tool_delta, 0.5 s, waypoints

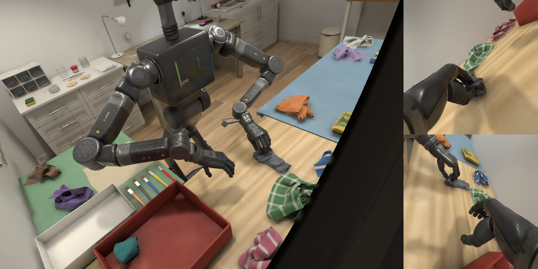R -52 701 595, 5 100 0, 99 -5 14, 59, tips 15 10 124, 21 84 125, 4 84 125, -13 85 122, -27 87 110. L 135 792 765, 19 89 -41, -38 45 81, 6, tips 16 -40 122, 21 -60 124, 4 -63 125, -13 -60 122, -27 -61 109. Base. Camera 1619, -11 64 76, 99 17 0

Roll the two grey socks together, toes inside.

R500500500500500500499t500500500i500500500m500500500r500500500l500500500 L499499502500500500494t500492497i499506498m500505499r500504500l500503500 B500500500
